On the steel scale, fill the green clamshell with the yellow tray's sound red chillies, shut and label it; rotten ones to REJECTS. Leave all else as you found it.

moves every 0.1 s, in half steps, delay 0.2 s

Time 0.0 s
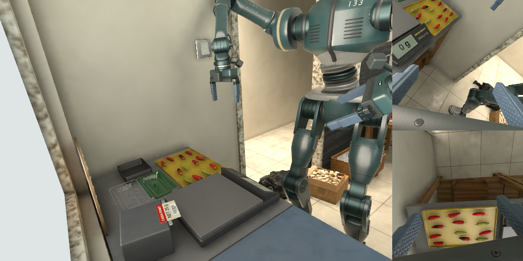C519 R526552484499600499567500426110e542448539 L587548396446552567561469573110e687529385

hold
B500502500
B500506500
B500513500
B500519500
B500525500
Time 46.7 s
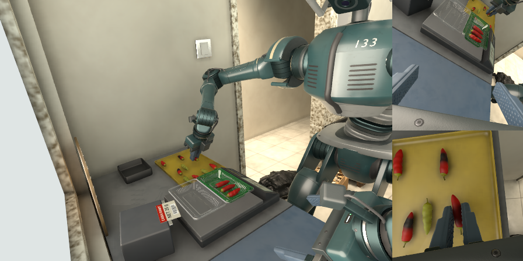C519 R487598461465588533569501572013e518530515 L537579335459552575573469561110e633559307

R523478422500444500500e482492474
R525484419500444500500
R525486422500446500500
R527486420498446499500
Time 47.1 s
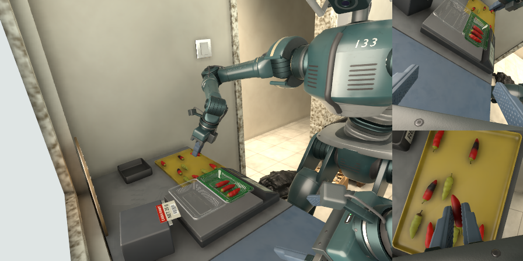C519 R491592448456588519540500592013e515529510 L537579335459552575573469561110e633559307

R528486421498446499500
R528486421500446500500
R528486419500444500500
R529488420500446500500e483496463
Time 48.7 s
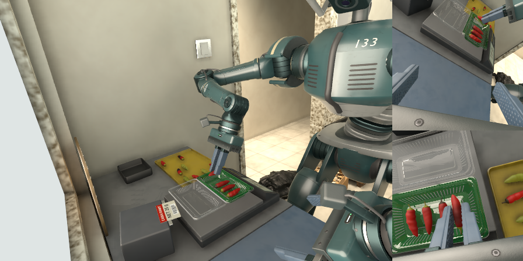C519 R503594407459588476449500586013e508533493 L537579335459552575572469561110e633559307

hold
hold
hold
R500498500500500500507
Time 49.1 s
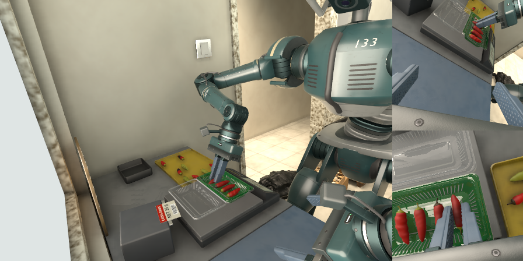C519 R503597407459588475449500586013e508534492 L537579335459552575573469561110e633559307

hold
hold
hold
R500496500500502500500
R499472502500512500500
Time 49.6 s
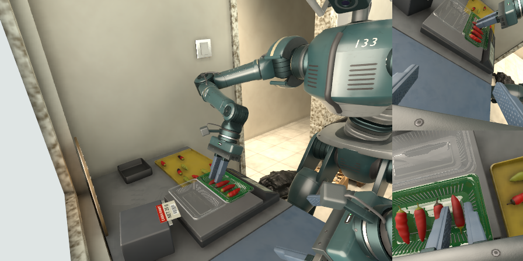C519 R503597407459588476449500586020e508534492 L537579335459552575572469561110e633559307

R499448504500524500500e492476484
R499450514498538499500
R501464528500552497500
R504486542501558498500
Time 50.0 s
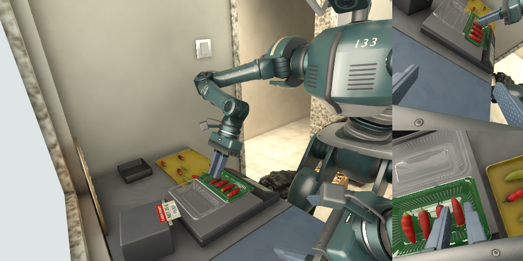C519 R503589409456588482463501593020e507531490 L537579335459552575572469561110e633559307

R503500550501560498500
R505510554501560498500
R505512554500558500500
R506514552498558499500e503506502
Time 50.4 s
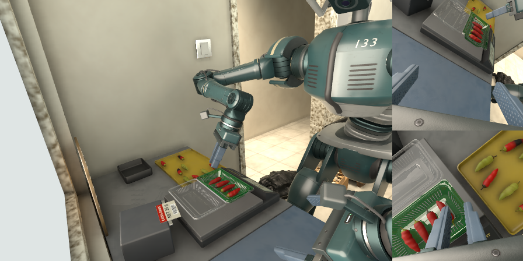C519 R504588419454589502506501600020e507533489 L537579335459552575573469561110e633559307

R506514552500560497500e504508505
R508514553501560498500e504512511
R511516553501560498500
R509518549498558499500
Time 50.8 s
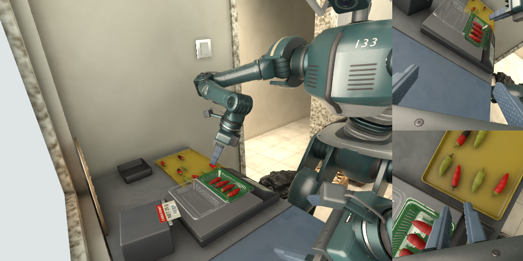C519 R505590428458589518542501591020e508535491 L537579335459552575573469561110e633559307

R509520549500560497500
R510524544501560498500
R509526534501556498500
R506518519500534500500
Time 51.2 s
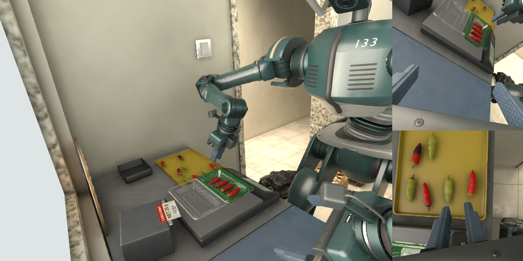C519 R508595440473590535580501560020e510538494 L537579335459552575572469561110e633559307

R502506507500512500500
hold
R500500500
R499502502500498500503
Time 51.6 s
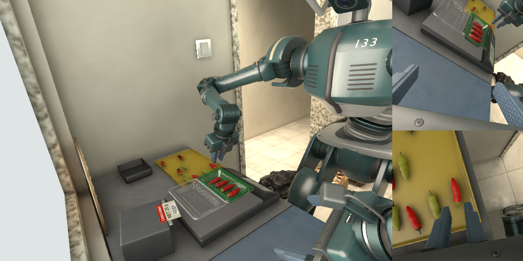C519 R509597442479590539588501547020e511540495 L537579335459552575572469561110e633559307

R494512515
R486524529
R482534534
R486536529
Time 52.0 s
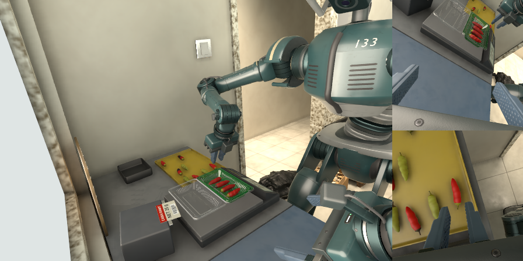C519 R507600445479590538588501547023e512540498 L537579335459552575573469561110e633559307

R489534522
R492528514
R497516508
hold
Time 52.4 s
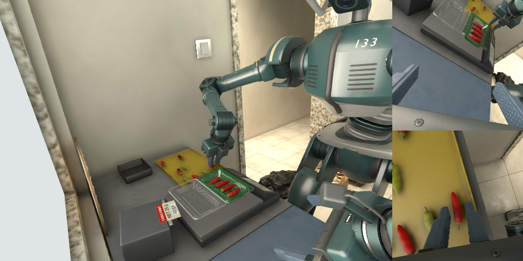C519 R505606450479590539588501547023e514541502 L537579335459552575573469561110e633559307

R500500500
hold
R500500500500500500488
hold
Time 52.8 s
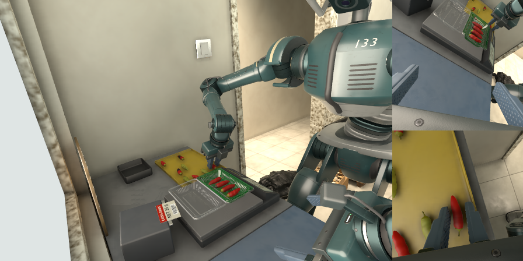C519 R504608451479590538588501547023e514541503 L537579335459552575572469561110e633559307

hold
hold
R498494499498498499500
R498468499498488499497
R498440496500476500500e497470510
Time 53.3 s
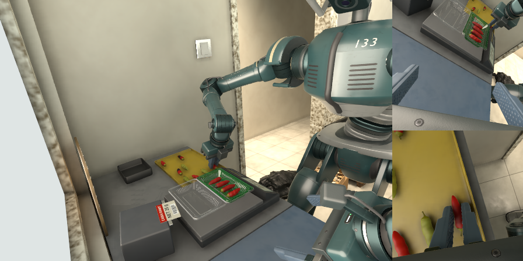C519 R504607451479590538588500548013e514541503 L537579335459552575572469561110e633559307

R499438477502460501500e491472498
R500452456500448500500e487480483
R504468441500442500500
R505476432500440500500
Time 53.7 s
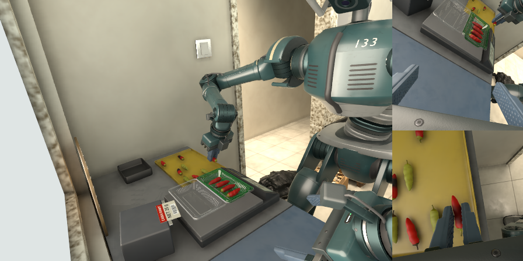C519 R504596446469590531572501569013e513535503 L537579335459552575573469561110e633559307

R505484429500440500500
R505486426500440500500
R507486426500442500500
R510486426500440500500
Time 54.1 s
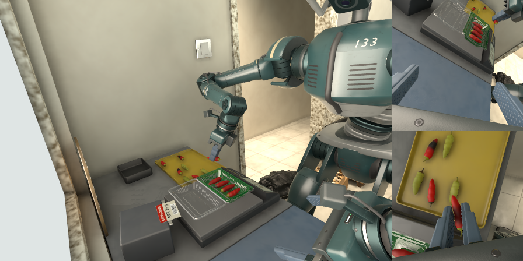C519 R505592431459590515536500593013e509535495 L537579335459552575572469561110e633559307

R509488427500440500500e488488469
R509488427498440499500e490482470
R509488427498442499500e492488474
R510488426500440500500e493492472
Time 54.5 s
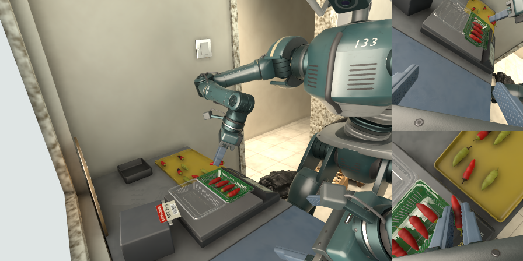C519 R507589418456590499498500600013e507533488 L537579335459552575572469561110e633559307

R511494431500442500500e494494478
R511500438500448500500e495498484
R507504463497468500500e498496489
R502502487497488500500e501498496
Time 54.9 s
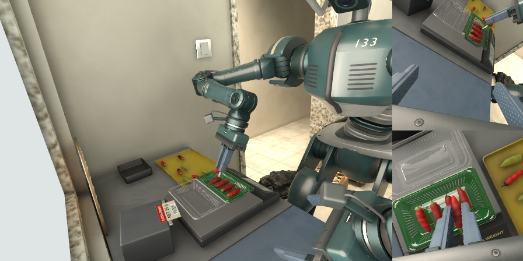C519 R509588401461590480453499588013e506532483 L537579335459552575572469561110e633559307

hold
hold
R500500500
hold
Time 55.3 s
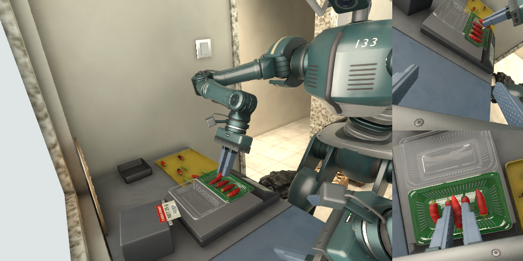C519 R510588399462590477449500586013e505531482 L537579335459552575573469561110e633559307

R497508498
R491522496
R491530496
R494530498
R498522499
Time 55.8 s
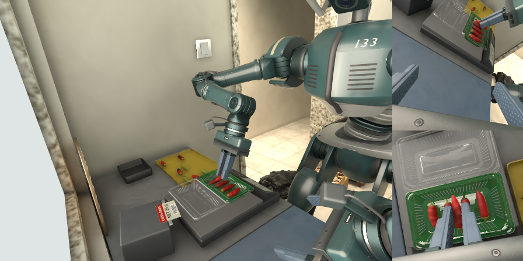C519 R508592399462590477449500586013e506533482 L537579335459552575572469561110e633559307

hold
hold
hold
R500500500500500500507
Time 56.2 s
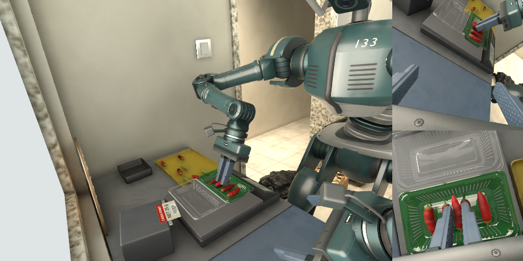C519 R508594398462590477449500586013e506535482 L537579335459552575572469561110e633559307

hold
hold
hold
R500484503501506498500
R499456504501516496500
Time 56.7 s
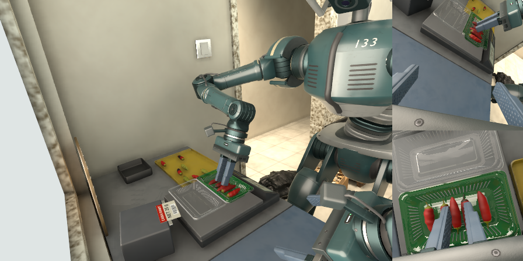C519 R508594398462590477449500586020e506535482 L537579335459552575572469561110e633559307

R491450518500530493500
R480474540500544490500
R471502556500554490500
R468514561501558488500
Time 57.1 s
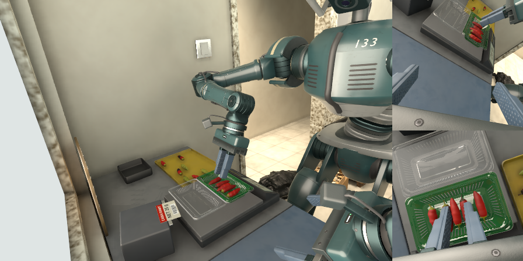C519 R507587401462591483463502593020e506532483 L537579335459552575573469561110e633559307

R470516560501558488500e506500532
R472516559500558490500e507498528
R473518560501558488500
R474520558500556487500
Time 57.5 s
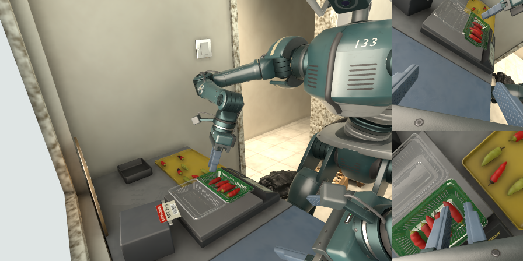C519 R501589414466594498504504600020e507532490 L537579335459552575572469561110e633559307

R475526554500556487500
R478530546500554490500
R486526532500542493500
R494514515501520496500
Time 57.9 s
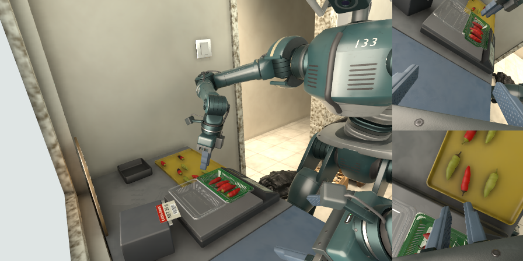C519 R495595427478597510549502587020e509534496 L537579335459552575572469561110e633559307

hold
hold
hold
hold
